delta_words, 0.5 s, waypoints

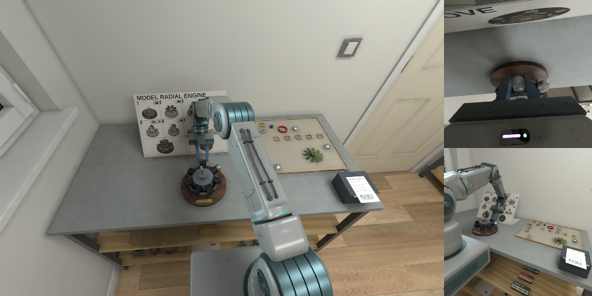R -87 706 568, 5 81 -59, 100 -1 7, 29. Base. Head -5 48. Camera 768, 0 74 67, 100 0 0

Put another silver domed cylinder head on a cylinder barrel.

R down 5 near 11 tipnear 1 close 29 B500500500
